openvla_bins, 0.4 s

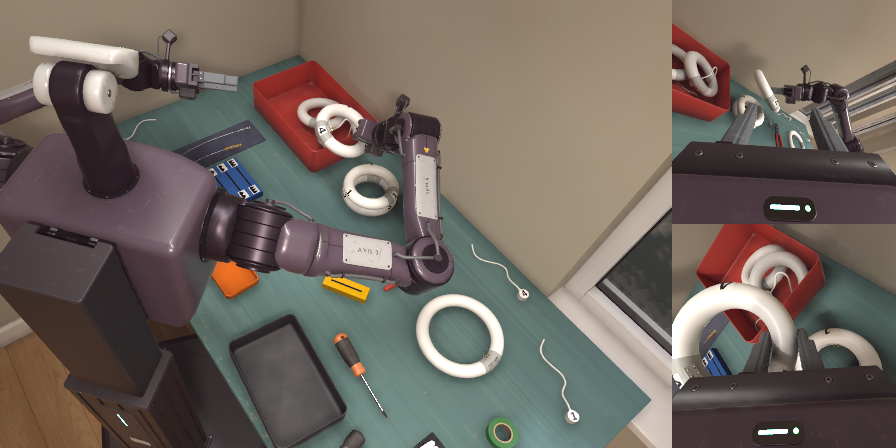R 71 -214 1344, -33 -10 94, 89 31 34, 31. L -236 -318 1209, 97 7 22, 21 8 -97, 65. Base. Camera 1134, 8 -58 -81

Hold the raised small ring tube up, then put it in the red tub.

83 87 119 151 86 155 0 178 143 148 119 164 90 150 128 128 128
